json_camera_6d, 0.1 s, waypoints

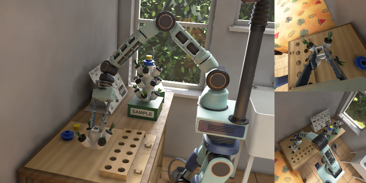R -187 156 1300, -18 96 -22, -97 -13 22, 35. Base. Camera 790, 5 -93 -36
{"arm": {"position": [-0.187, 0.156, 1.300], "rotation": [-0.179, -0.248, -0.952, -0.968, -0.129, 0.216], "gripper": 0.035}, "base": [0.000, 0.000, 0.000]}

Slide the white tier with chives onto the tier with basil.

{"arm": {"position": [-0.187, 0.156, 1.300], "rotation": [-0.180, -0.254, -0.950, -0.966, -0.135, 0.219], "gripper": 0.026}, "base": [0.000, -0.016, 0.000]}
